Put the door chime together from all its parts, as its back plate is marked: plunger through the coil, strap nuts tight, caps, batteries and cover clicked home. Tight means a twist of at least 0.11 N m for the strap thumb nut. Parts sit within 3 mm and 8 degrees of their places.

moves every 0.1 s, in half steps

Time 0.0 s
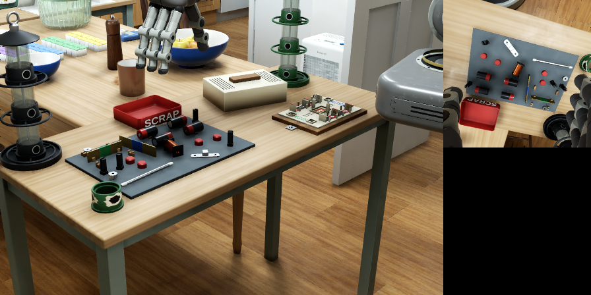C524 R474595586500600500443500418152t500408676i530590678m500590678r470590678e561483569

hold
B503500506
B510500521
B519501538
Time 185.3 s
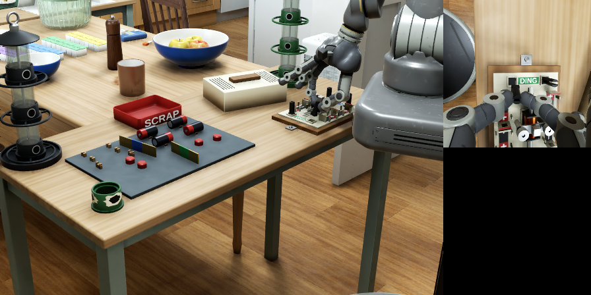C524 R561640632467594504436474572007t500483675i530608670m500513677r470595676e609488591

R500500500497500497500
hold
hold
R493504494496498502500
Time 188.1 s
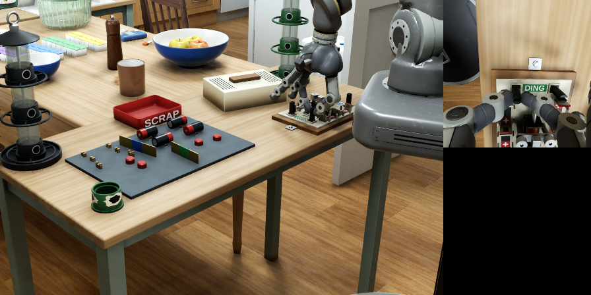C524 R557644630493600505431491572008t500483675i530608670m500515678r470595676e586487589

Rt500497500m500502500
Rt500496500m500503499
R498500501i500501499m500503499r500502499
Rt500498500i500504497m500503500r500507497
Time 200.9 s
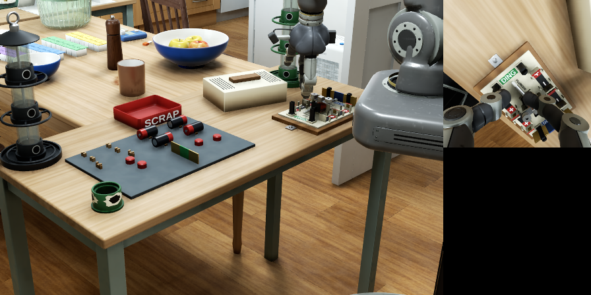C524 R550632636499599513490487599016t500479676i530625657m500519678r470625657e581484578

R416500433498420501500
R416500433498420501500
R418500432498420501500
R419500434498420501500
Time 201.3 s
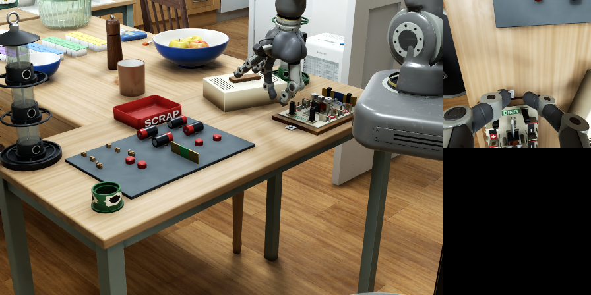C524 R531632621492599510433487573016t500479676i530625657m500519678r470625657e580483575

R417500435498420501500
R415502436498420501500
R414502434496420502500
R414500434496422502500e478512528
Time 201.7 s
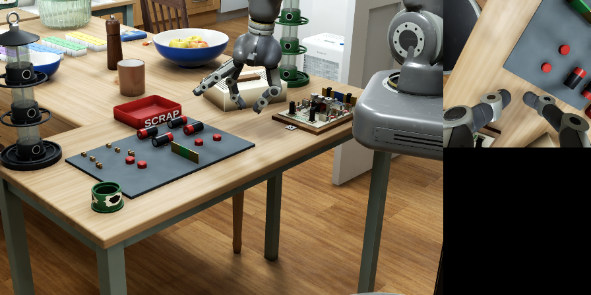C524 R513632606488599503403488521016t500479676i530625657m500519678r470625657e575485576

R412500435499424503500
R412500435499426503500
R411504431498428501500
R410506429498432501500
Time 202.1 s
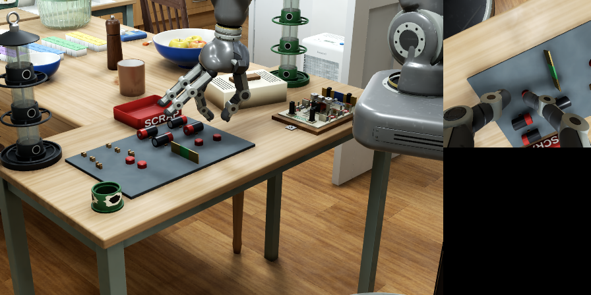C524 R493633590489599496407488464016t500479676i530625657m500519678r470625657e567489582

R415514436498440501500
R427528443498450501500
R448536458498464501500
R472538478499478503500
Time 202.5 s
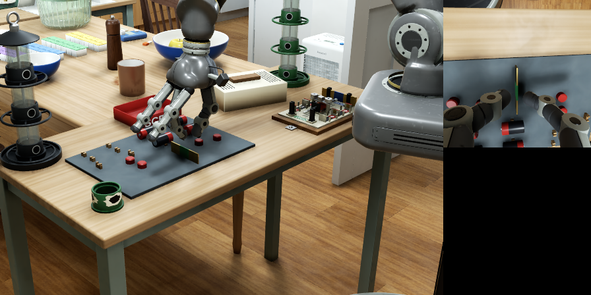C524 R479639579491599492425488435016t500479676i530625657m500519678r470625657e553497588

R490530492499488503500
hold
hold
hold
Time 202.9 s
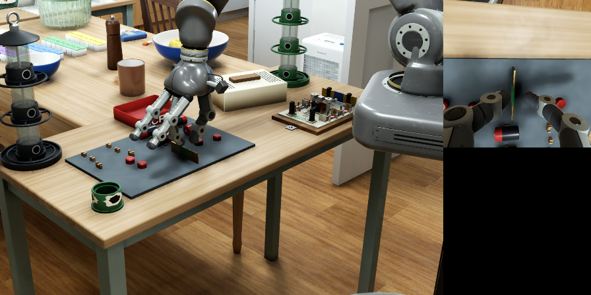C524 R478642578491599491427487432016t500479676i530625657m500519678r470625657e550500589

hold
hold
R501514502
R501528502
R501532502
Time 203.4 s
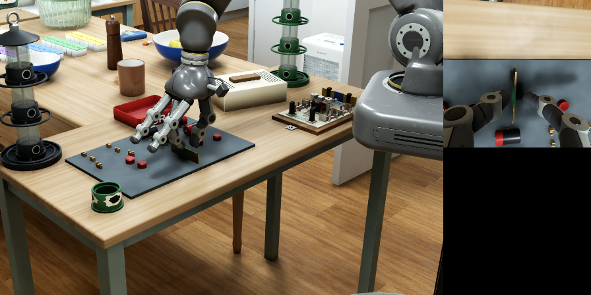C524 R478645579491599491427487433016t500479676i530625657m500519678r470625657e549501590

R501526502
R500514500
hold
hold
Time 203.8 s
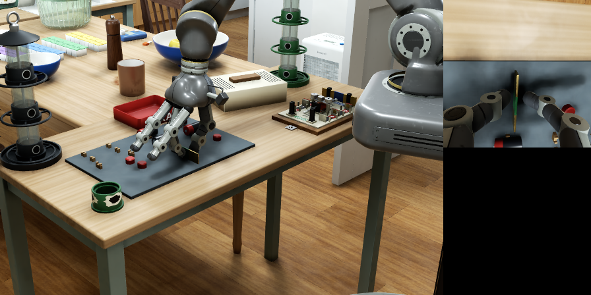C524 R478649579491599491427487433016t500479676i530625657m500519678r470625657e546503591

R502500499
Rt500505500m500497500
Rm500496500
Rt500506500
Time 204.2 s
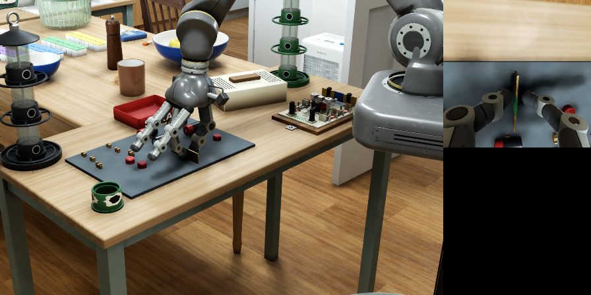C524 R479649579491599491427487433011t500482676i530625657m500517678r470625657e546503591

Rt500506500m500496500
Rt500506500m500496500
Rt500506500m500496500
Rm500496500
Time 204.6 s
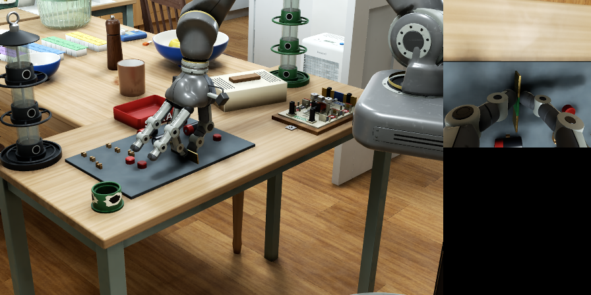C524 R479649579491599491427487433001t500488676i530625657m500513678r470625657e546503591

Rt500503498m500496498r500499501
Rt500509495i500496503m500485493r500496504
Rt500516491i500493506m500475487r500493506
R501496502t500518491i500493506m500473486r500491507
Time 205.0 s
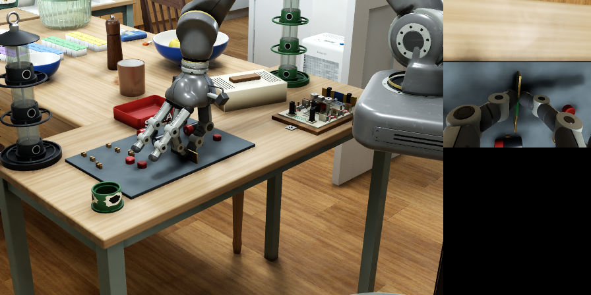C524 R479649579491599491427487433000t500490675i530622659m500511677r470623659e546503591

R503476503i500492506r500490507
R510454508i500492506r500494505
R534440526i500492506r500498501
R563440546i500492505
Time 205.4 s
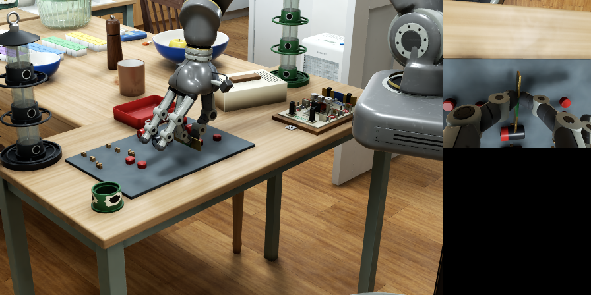C524 R480642580490599491427487433000t500490675i530613666m500510677r470609670e554497590

R583454561i500492505r500499501
R591474568i500493504r500494503
R594488569500498500500i500493504r500494503
R596496570
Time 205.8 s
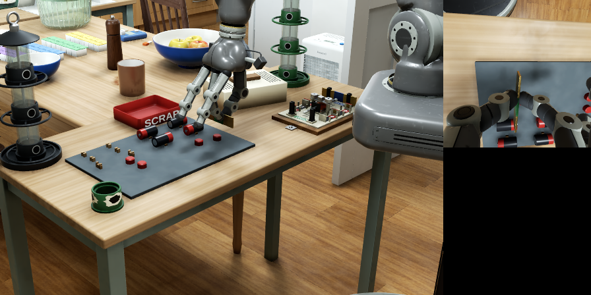C524 R502633596490599491428487432000t500490675i530603673m500510677r470603672e572490589

R597500572i500495502r500495502
R595500571r500494503
R596500570i500497501r500494503
R596500570i500497501r500495502
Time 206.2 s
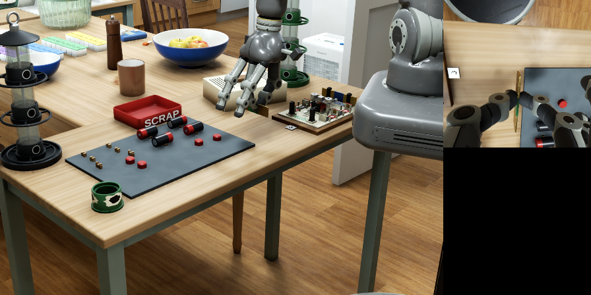C524 R520633610489599491428486432000t500490675i530598675m500510677r470599675e585487590

R596500570501498497500
R594500569
R587500563
R574500554
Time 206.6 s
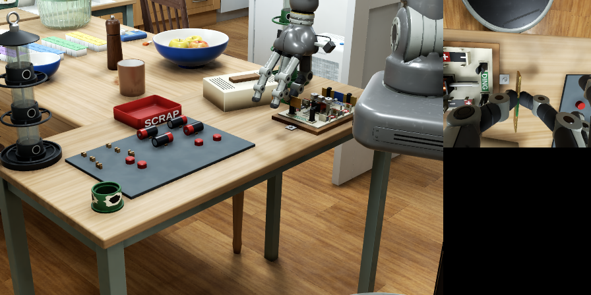C524 R544633627490599491429486431000t500490675i530595676m500510677r470594676e595487591

R553506539
R531512525
R512510512
R503504503
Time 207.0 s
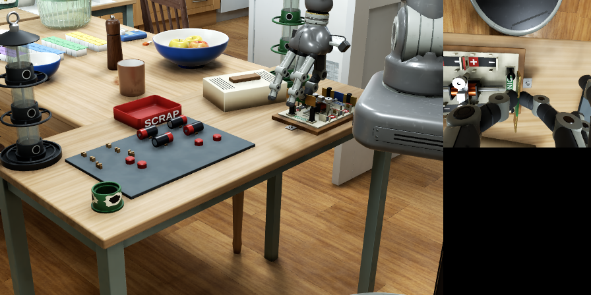C524 R552635633490599491429487431000t500490675i530595676m500510677r470594676e598488594

hold
hold
R504500505500498500500
R510502508500496500500
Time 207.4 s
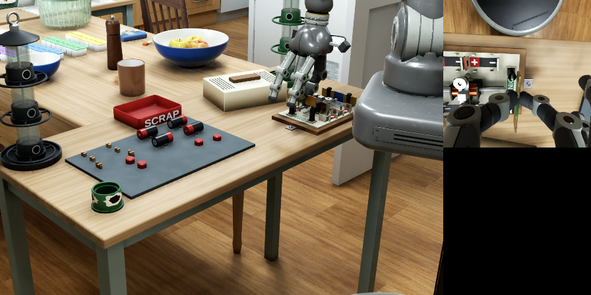C524 R553635634491599491429487431000t500490675i530595676m500510677r470594676e598488594

R508504507
R503506503
R500506500
R499506498
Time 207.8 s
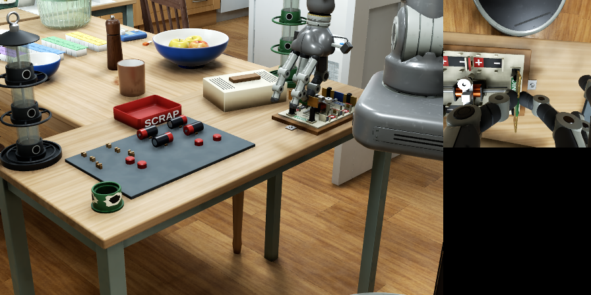C524 R554636635491599491430487430000t500490675i530595676m500510677r470594676e598489595

R500506500
R500506500
hold
hold
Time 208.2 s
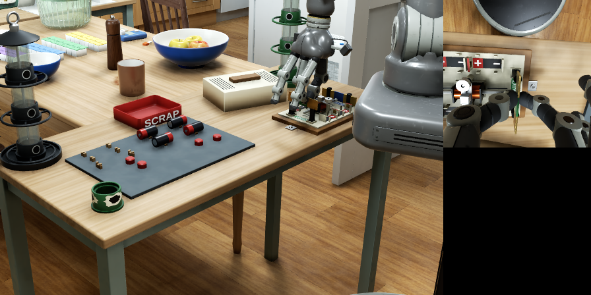C524 R554637635491599491430487430000t500490675i530595676m500510677r470594676e598489596

hold
R500510500
R500520500
R500524500
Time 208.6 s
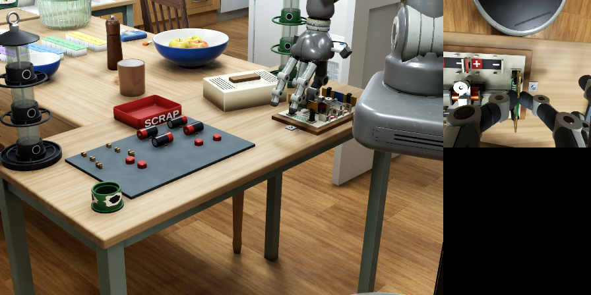C524 R554639634491599491430487430000t500490675i530595676m500510677r470594676e598490598

R500524500
R499520498
R500512500
R501506502
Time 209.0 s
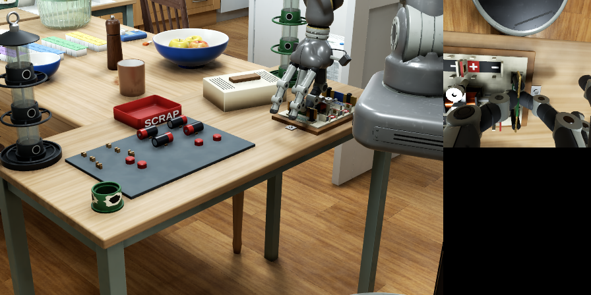C524 R554644634491599491430487430000t500490675i530595676m500510677r470594676e597492602

R500502500
hold
R500500500
hold
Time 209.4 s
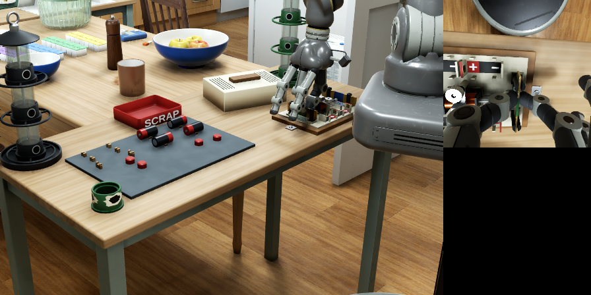C524 R554645634491599491430487430000t500490675i530595676m500510677r470594676e597493603

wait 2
Rt500513494m500480491
Rt500504498m500493497
Rt500499500m500501500
Rt500498500m500502500
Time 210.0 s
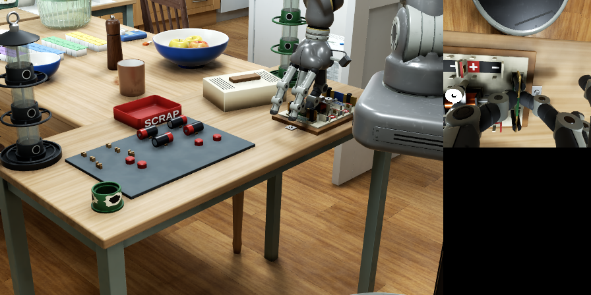C524 R554645635491599491430487430000t500489675i530595676m500511677r470594676e597493603

Rt500497500m500503500
Rt500496500m500503500
Rt500494500i500514493m500504500r500514493
Ri500520489m500502500r500517491
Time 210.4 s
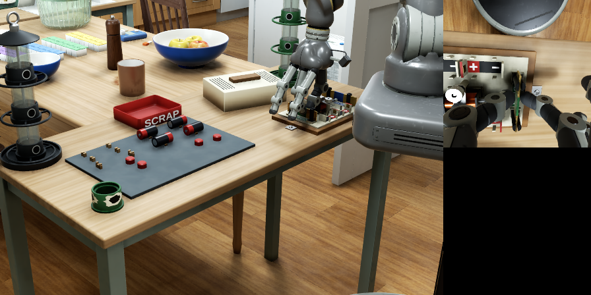C524 R554645635491599491430487430008t500484676i530603673m500516677r470602673e597493603

Rt500496500i500519488m500502500r500517490
Ri500515489r500516489
R499496498i500511491r500513490
R497476497503500497500r500510492
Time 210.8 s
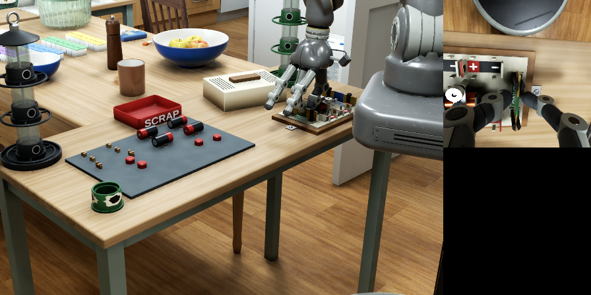C524 R554644634491599491430487430012t500481676i530620660m500517678r470619662e597492602

R489458494506500493500i500504497
R471458485510500489500i500502498
R458470480514500487500
R469486486511500490500
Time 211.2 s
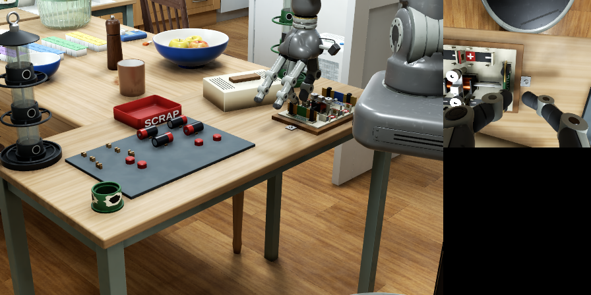C524 R548636632498600499429498429013t500481676i530624657m500517678r470624657e591487591

R490496493
hold
hold
Rt500499501m500501501
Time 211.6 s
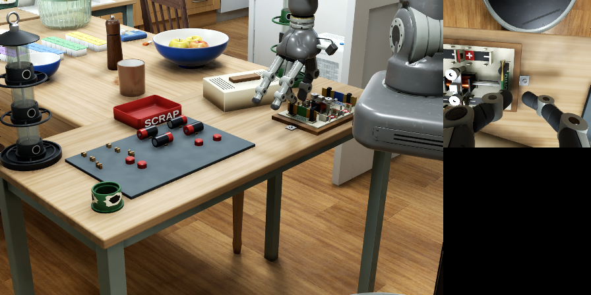C524 R547636631500600501429500429013t500481676i530624657m500517678r470624657e589487590

Rt500489504m500511504
Rt500469508m500534507
Rt500442504m500555503
Rt500442498m500559496
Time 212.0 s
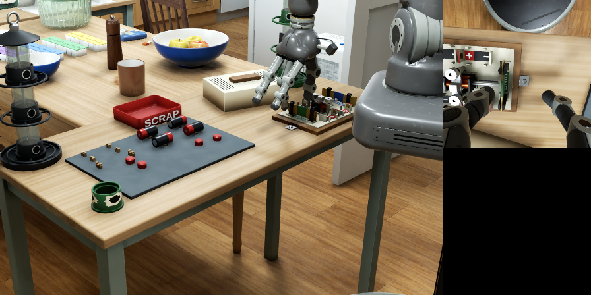C524 R547636631500600500429500429094t500443684i530624657m500560685r470624657e589487590

Rt500454492m500542493
Rt500473492
hold
Rt500494498m500502499
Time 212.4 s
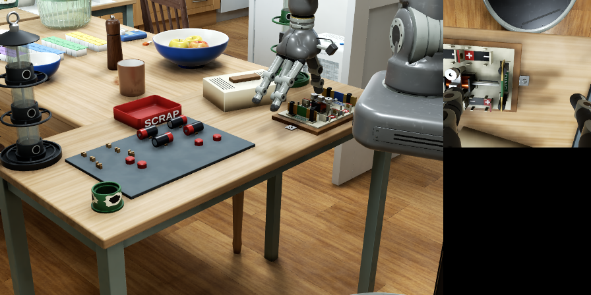C524 R547636631500600500429500429152t500408676i530624657m500590678r470624657e589487590

R500498500t500502500m500496500
R500490500t500512500m500488500
R495480498m500488500
R480478490500498500500t500510499m500489499
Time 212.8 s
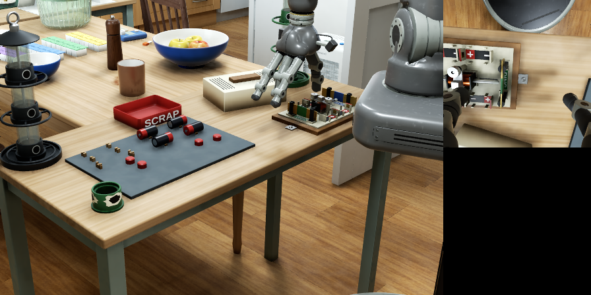C524 R546633631500600500429500429138t500417677i530624657m500579679r470624657e590486588

R463480482498494501500t500508499m500489499
R447488476497492499500t500507500m500489500e491502504
R438496471498490501500t500507500m500488500
R435500469498488501500t500507499m500487500
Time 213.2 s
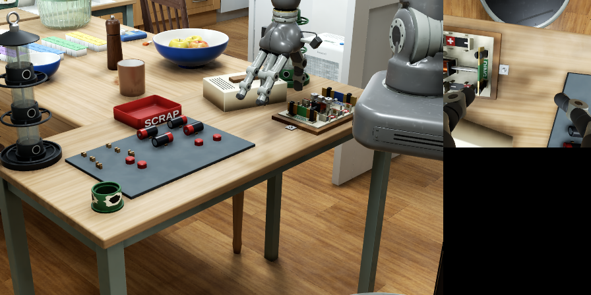C524 R534631625500600499434499425113t500427676i530624657m500564678r470624657e587486588

R433500469498486501500t500507499m500488500
R433502469499486503500t500508499m500488500
R433502469499486503500t500509500m500488498
R434502467498486501500t500509500m500488493
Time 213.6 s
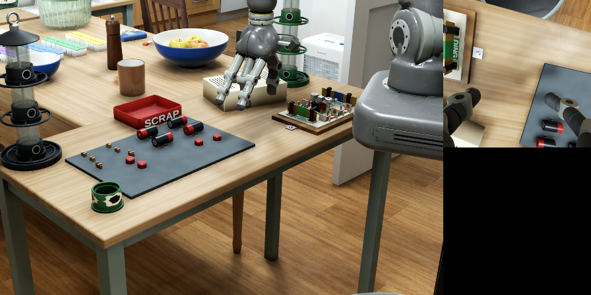C524 R519631618499600498443498418089t500436676i530624657m500548677r470624657e581488591

R435504469498484501500t500510500m500488488
R437512470499484503500t500510500m500487485
R437518470499486503500t500510500m500488489
R441528472498488501500t500510498m500489494
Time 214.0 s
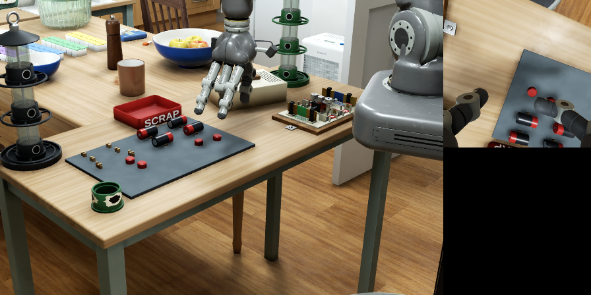C524 R504634611499600497453497412061t500447676i530624657m500532661r470624657e572492595

R446538474498488501500t500512491m500498498
R458544480499488503500t500512487m500496500
R472546487499490503500t500512485
R483542492499494503500t500511489m500497500
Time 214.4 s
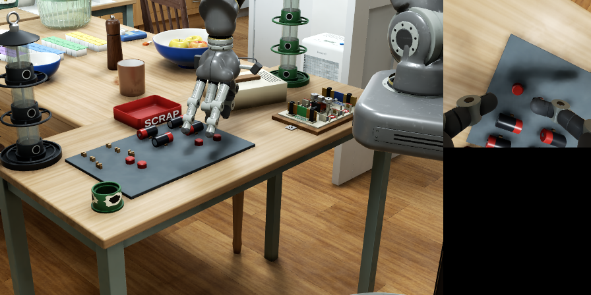C524 R496644607499600496460496408040t500463661i530624657m500527660r470624657e562500601

R489536496499496503500t500509495
R497528499500496500500t500507499
R499520498t500495504i500500501m500497499
R499510498t500500501i500497503m500491496r500496504
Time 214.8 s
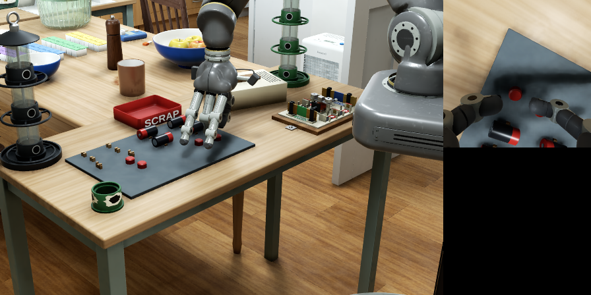C524 R495649606499600496462496408033t500469659i530625657m500526660r470624657e558504604

Rt500503499i500500501m500501500r500501499
R503500501m500503501r500501499
hold
Ri500501499r500503497
hold
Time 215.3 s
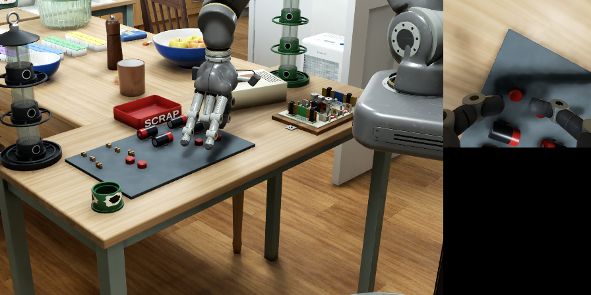C524 R495650606499600496462496408031t500472658i530624657m500526660r470622659e558504604

R500506500
R500518500501500502500r500504496
R500524500
R502524499
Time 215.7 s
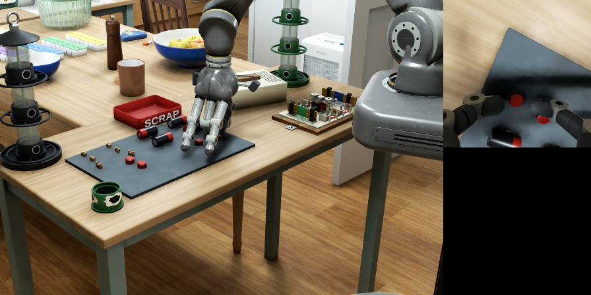C524 R495654606498600496462496408031t500472658i530625657m500526660r470622659e556505605

R500516500
hold
hold
hold
Rt500505500m500495500r500503498
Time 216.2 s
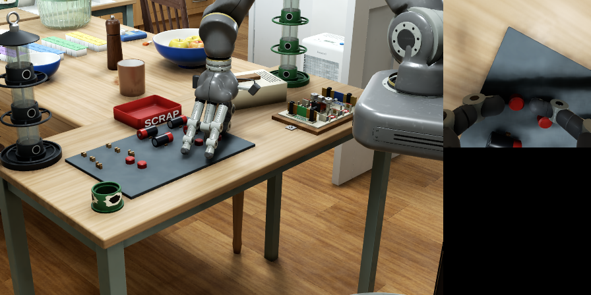C524 R495655606498600496462496408030t500472658i530625657m500526660r470622659e555506605

hold
hold
Rt500503500m500495500
Rt500503500
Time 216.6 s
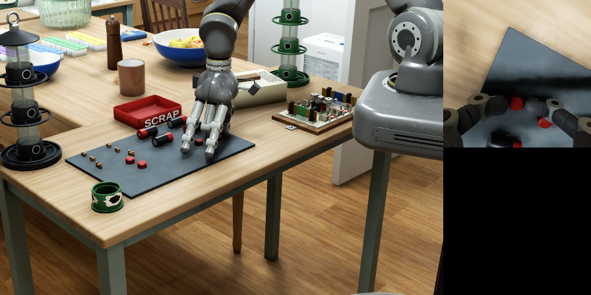C524 R495655606498600496462496408019t500477658i530625657m500520660r470624657e555506605

Rt500503500m500495500
Rt500499500m500500501
Rt500502498i500498502m500495497r500498502
Rt500505497i500493506m500490495r500493506
Rt500508496i500493506m500487493r500493506
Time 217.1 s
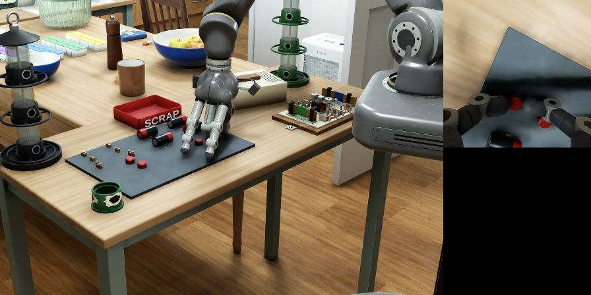C524 R495655606498600496462496408015t500478657i530622659m500517659r470622659e555506605

R503490501i500492506r500492506
R503468503500502500500t500509496i500492506m500488494r500492506
R520450515500506500500i500492506m500487494r500492506
R546442534500512500500t500509496i500492505r500492505
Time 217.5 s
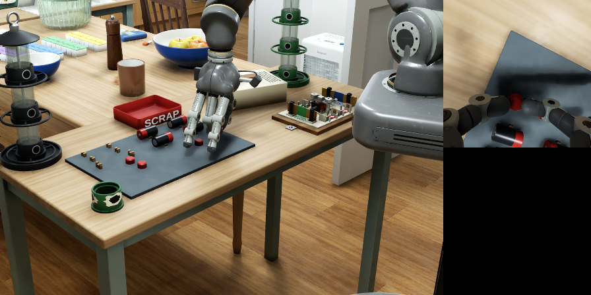C524 R496650607498600496461496408014t500479657i530614666m500516659r470614666e560502603

R569448549500518500500t500508497i500492505m500489495r500492505
R583464561497520499500t500505498i500493504m500492497r500492505
R589482564497522499500t500503499m500496499r500495503
R593494567499524498500i500502499r500502499
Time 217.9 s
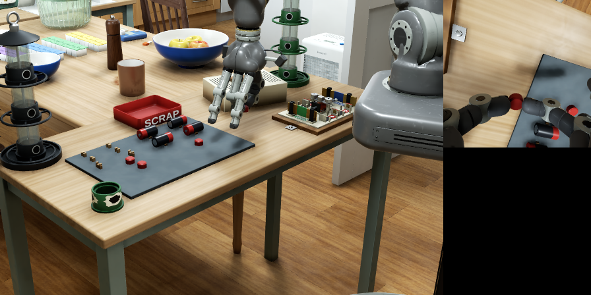C524 R515641621497600496447495416014t500479658i530604672m500516660r470603672e575495601

R593498567502524499500i500506496r500506496
R592500565502524499500i500507496m500495497r500508495
R588500561499520498500i500506496r500506496
R578500554499516498500r500504497
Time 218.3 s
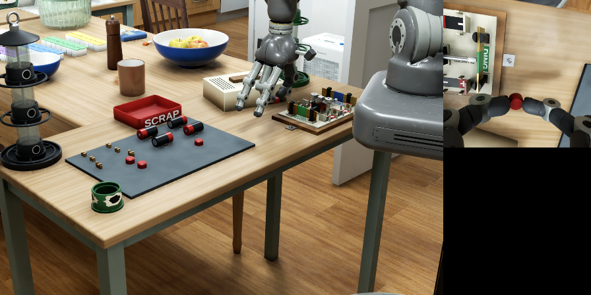C524 R535640635497600497433495426014t500479658i530611668m500517660r470611668e586493602

R560504545500512500500r500503498
R538512529502506499500
R520512515501502497500
R507506506
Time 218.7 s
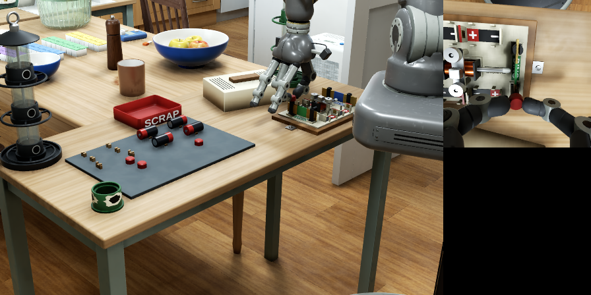C524 R545642642497600497428495430014t500479658i530613666m500517660r470614666e590494604

hold
hold
R497500499
R497502499
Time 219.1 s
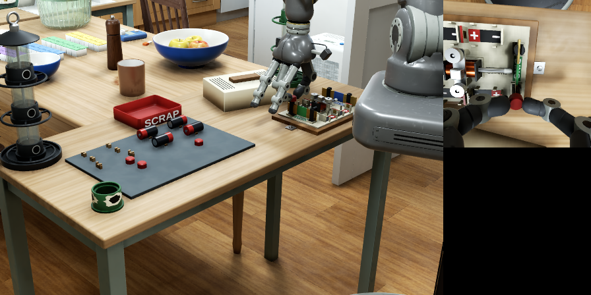C524 R545642642497600497428496430014t500479658i530613666m500517660r470614666e590494604

R498504501
R500506500
R500508500
R500506500
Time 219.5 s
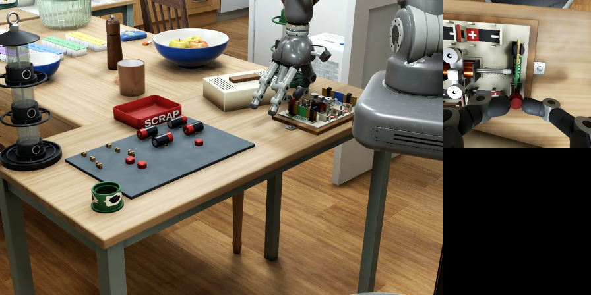C524 R545644642497600497428496430014t500479658i530613666m500516659r470614666e590494605

R500504500
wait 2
R500506500t500502499i500502499r500501499
R500508500i500503498r500502498
R500512500i500503498
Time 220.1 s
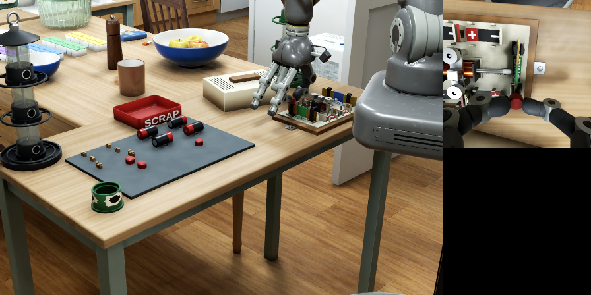C524 R545644642497600497428496430014t500479657i530614666m500516659r470614665e590495605

R500516500r500502498
R500520500i500502499r500502499
R500522500
hold
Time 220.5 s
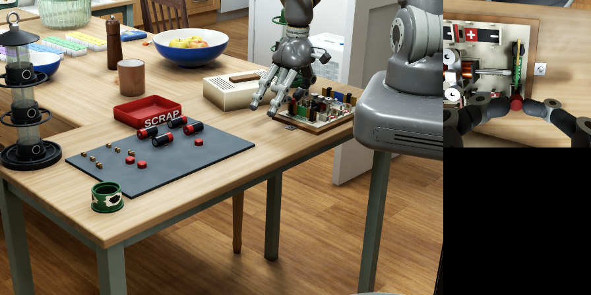C524 R545645642497600497428496430014t500479655i530617663m500517657r470617663e589495606

Ri500503497
R500512500
R500506500
R500504500i500498501e508504507
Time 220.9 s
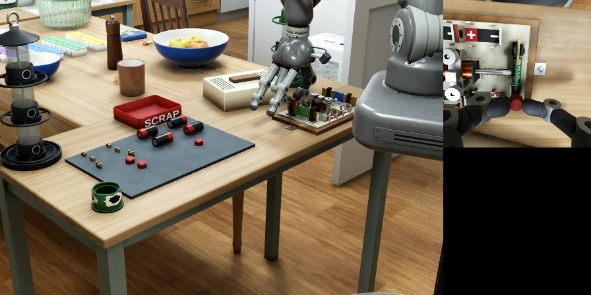C524 R545645642497600497428496430014t500479656i530620661m500517657r470617663e589495606

Re507506510
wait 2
R500504500
R500502500
hold
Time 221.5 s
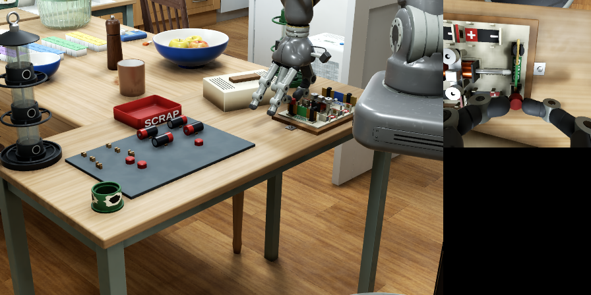C524 R545644642497600497428496430014t500479657i530617663m500516658r470617663e591495606

hold
R500500500
hold
Rt500503499
hold
R500500500
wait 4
Rt500501499m500498499
Rt500499500m500501500
Rt500498500m500502500
Rt500497500m500503500
